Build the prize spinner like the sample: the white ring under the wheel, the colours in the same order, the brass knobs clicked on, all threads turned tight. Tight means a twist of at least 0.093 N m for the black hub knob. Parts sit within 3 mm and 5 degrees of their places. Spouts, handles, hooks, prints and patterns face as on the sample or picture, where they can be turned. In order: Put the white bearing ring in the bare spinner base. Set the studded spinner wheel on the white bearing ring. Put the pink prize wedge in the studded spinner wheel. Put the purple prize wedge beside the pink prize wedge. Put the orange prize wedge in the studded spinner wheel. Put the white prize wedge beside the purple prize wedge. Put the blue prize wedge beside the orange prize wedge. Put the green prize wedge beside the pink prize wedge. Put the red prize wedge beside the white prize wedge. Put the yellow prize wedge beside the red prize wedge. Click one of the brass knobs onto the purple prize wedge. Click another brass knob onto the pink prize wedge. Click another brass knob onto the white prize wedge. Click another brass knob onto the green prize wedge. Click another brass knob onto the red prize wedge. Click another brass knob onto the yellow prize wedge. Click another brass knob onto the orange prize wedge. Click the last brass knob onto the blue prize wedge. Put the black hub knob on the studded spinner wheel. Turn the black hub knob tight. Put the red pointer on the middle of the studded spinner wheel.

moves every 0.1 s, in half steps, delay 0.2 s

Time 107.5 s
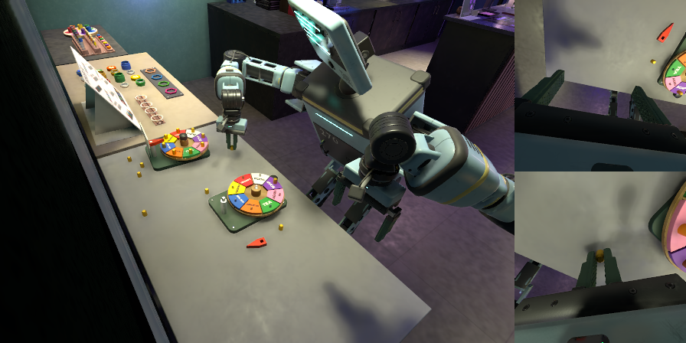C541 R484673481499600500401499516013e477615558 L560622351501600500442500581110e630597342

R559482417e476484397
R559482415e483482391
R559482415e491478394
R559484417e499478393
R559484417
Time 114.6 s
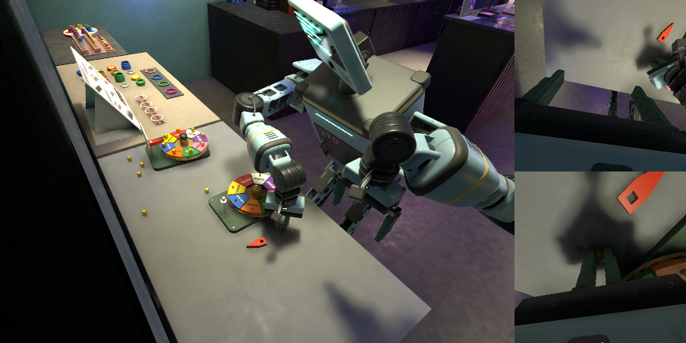C541 R527683393500600500401500515014e496618464 L560622351501600500442500581110e630597342

R486430542
R477432566
R472446586
R465468600
R465486604
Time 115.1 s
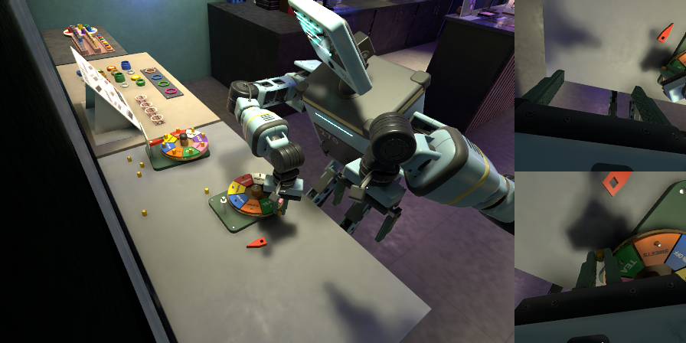C541 R523668404499600499401500515014e487608476 L560622351501600501442500581110e630597342

R464494608
R464498608
R467504601e464500597
R471510589e476500587
R478516564
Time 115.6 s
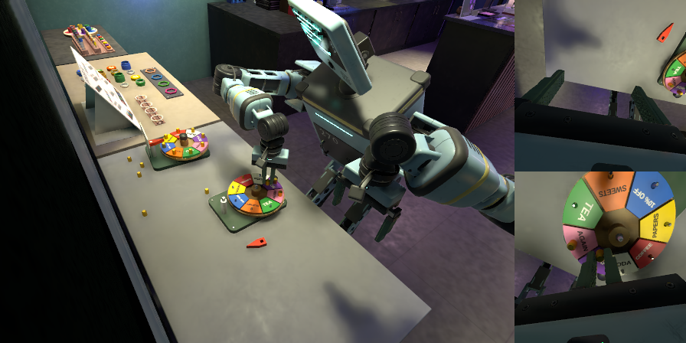C541 R513665432499600499401500515014e474606502 L560622351501600501442500581110e630597342

R488516538
R495504513
R499504504
R500502500
hold
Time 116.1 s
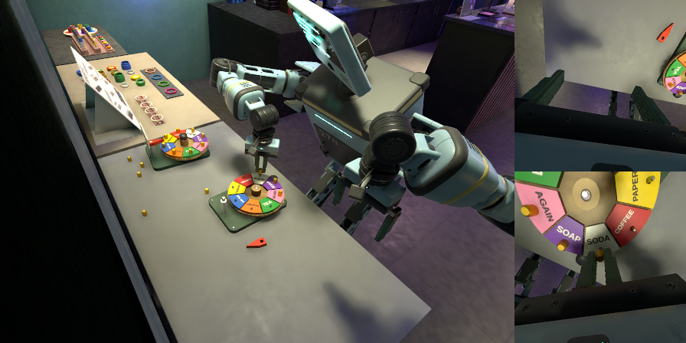C541 R509668444500600499401500515014e472607512 L560622351501600500442500581110e630598342

hold
R500506500
R498512499
R498514499
R501514498
R502516501
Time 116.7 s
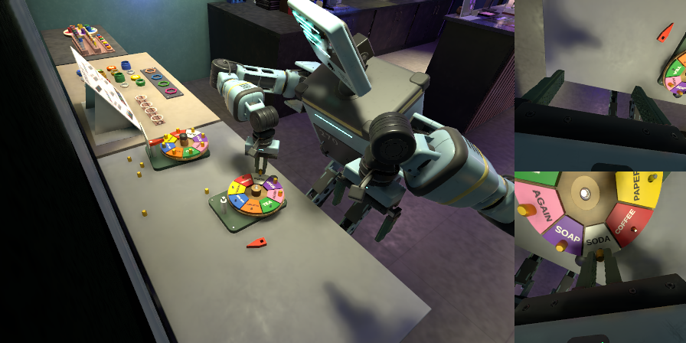C541 R509669444500600499401500515014e472609512 L560622351501600500442500581110e630598342

R500518500
R500520500
R500526500
R500530500
R500536500
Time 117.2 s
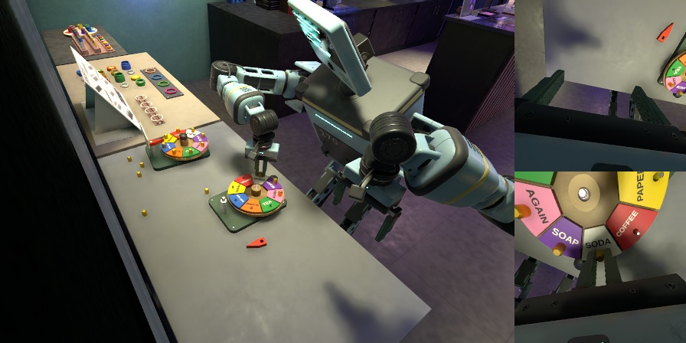C541 R509672444499600499401499515014e471610512 L560622351501600500442500581110e630598342

hold
hold
R500524500
R500512500
R500500500
R500492500
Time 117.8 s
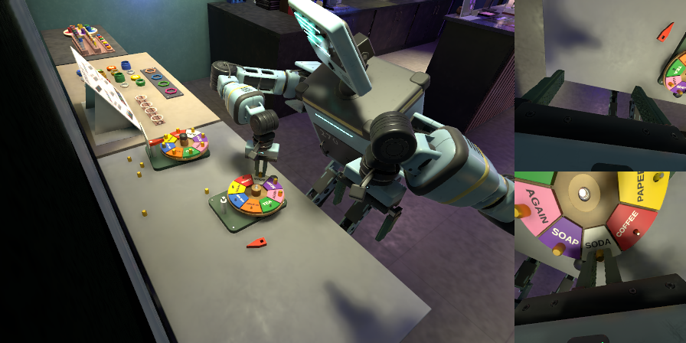C541 R509672444499600498401499515014e471610511 L560622351501600500442500581110e630598342

R500490500
hold
hold
hold
R500500500
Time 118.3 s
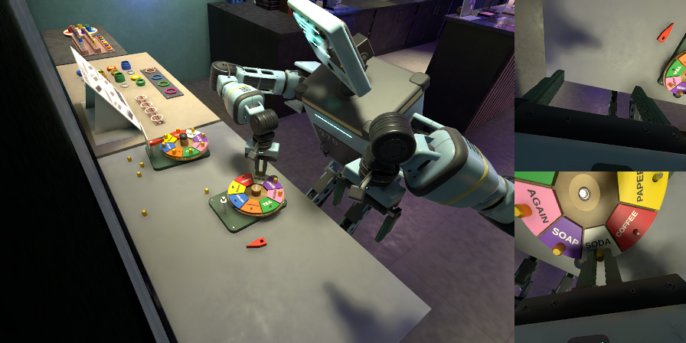C541 R509671444500600500401500515014e472610511 L560622351501600500442500581110e630598342

R498504499497500501510
hold
hold
hold
R500498500
R500488500
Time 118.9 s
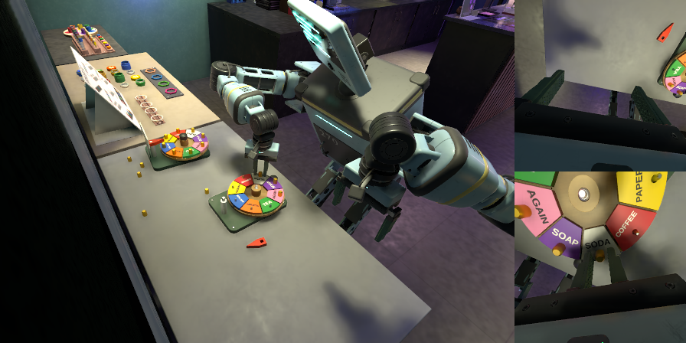C541 R509671444499600499401499515024e471610511 L560622351501600500442500581110e630598342

R498472499
R484452496e503472510
R467444490501500498503e505468510
R435466480
R407498474
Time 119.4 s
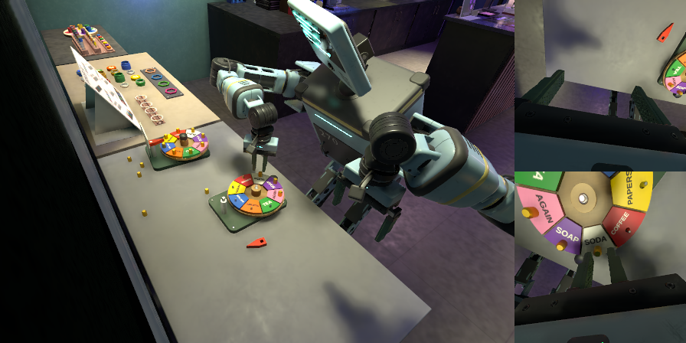C541 R506662443499600499401500515025e472605513 L560622351501600500442500581110e630598342

R393516471
R393520471
R394526469
R396530470499498502500e501518481
R410540473e502516477
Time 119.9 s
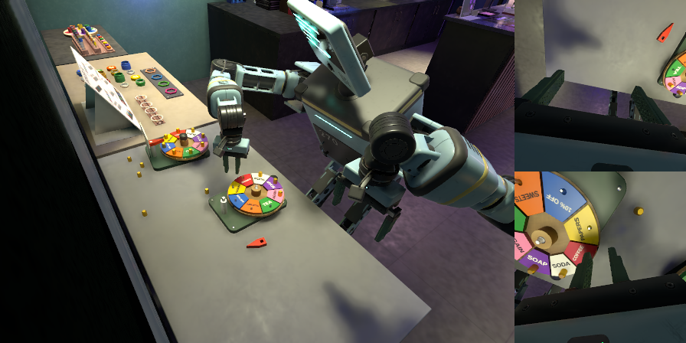C541 R478665435500600500401500515027e471610513 L560622351501600500442500581110e630598342

R423546478
R454544485
R479532492
R496518499
hold
